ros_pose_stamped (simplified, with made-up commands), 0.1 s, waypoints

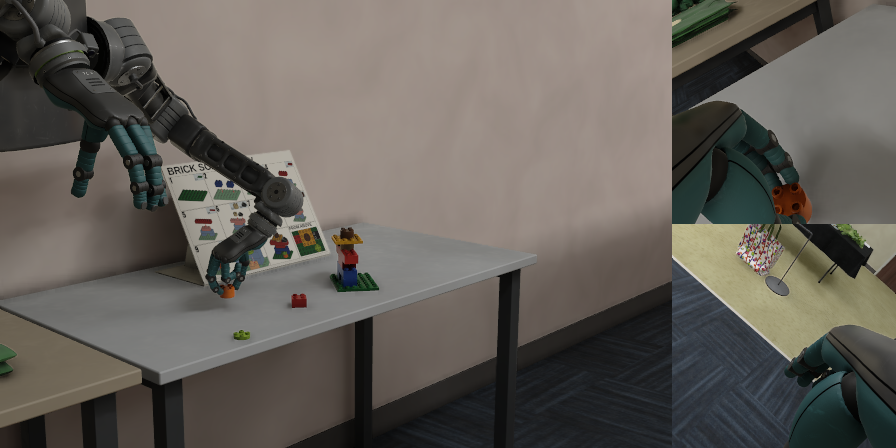R 563 -298 1137, 0 0 -100, 100 0 0, 96, tips 15 -12 123, 21 106 124, 4 106 125, -13 107 122. L 121 453 789, -21 9 -97, 40 92 0, 25, tips 15 -27 124, 24 -66 125, 6 -67 125, -10 -41 62. Base. Camera 1295 -1034 1308, -51 84 -20, 85 52 0
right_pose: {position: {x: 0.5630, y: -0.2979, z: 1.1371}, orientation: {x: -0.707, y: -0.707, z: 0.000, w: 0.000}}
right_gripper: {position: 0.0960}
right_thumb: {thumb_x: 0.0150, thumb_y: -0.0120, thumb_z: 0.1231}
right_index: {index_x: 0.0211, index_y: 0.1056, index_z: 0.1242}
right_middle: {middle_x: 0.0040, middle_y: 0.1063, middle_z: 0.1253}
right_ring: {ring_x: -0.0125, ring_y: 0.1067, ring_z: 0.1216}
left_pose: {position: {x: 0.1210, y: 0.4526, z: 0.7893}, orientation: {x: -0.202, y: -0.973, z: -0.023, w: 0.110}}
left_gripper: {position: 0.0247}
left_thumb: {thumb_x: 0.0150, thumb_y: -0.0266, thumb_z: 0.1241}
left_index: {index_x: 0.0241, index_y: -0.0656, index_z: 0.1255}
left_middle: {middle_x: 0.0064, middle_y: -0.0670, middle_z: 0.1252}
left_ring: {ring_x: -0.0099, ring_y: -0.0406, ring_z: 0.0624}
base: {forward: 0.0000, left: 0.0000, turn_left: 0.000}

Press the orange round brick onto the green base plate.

right_pose: {position: {x: 0.5631, y: -0.2979, z: 1.1366}, orientation: {x: -0.707, y: -0.707, z: 0.000, w: 0.000}}
left_pose: {position: {x: 0.1200, y: 0.4839, z: 0.8075}, orientation: {x: -0.109, y: -0.987, z: -0.010, w: 0.114}}
left_gripper: {position: 0.0099}
left_thumb: {thumb_x: 0.0170, thumb_y: -0.0436, thumb_z: 0.1191}
left_index: {index_x: 0.0221, index_y: -0.0556, index_z: 0.1225}
left_middle: {middle_x: 0.0055, middle_y: -0.0590, middle_z: 0.1220}
left_ring: {ring_x: -0.0099, ring_y: -0.0406, ring_z: 0.0583}
base: {forward: 0.0000, left: 0.0001, turn_left: 0.000}
